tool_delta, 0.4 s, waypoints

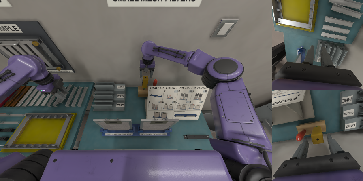R 72 487 477, 0 100 0, -100 0 -1, 64. L -414 439 280, 0 100 0, 0 0 100, 26. Base. Head 0 55. Camera 1450, 0 82 57, 100 0 0

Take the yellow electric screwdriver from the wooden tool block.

R498500579500500500500 L500500500 B500500500 E500500
